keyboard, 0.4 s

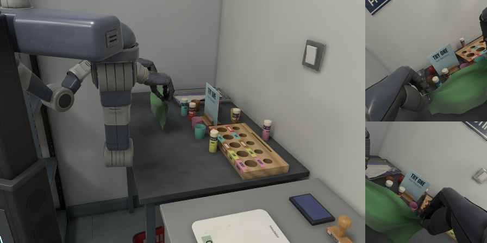R -55 414 1071, 29 93 21, 86 -35 38, 0, tips 15 33 124, 21 45 124, 4 45 124, -12 47 122, -28 49 109. L -127 415 1250, 37 93 -1, -89 35 -29, 0, tips 15 -38 124, 20 -52 125, 4 -52 125, -13 -47 121, -28 -49 109. Base. Camera 1451, 1 44 90, 100 -3 0

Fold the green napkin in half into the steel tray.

R> d19 r23 w37 i1 q7 l3 L> a12 r21 w20 k1 q6 l3
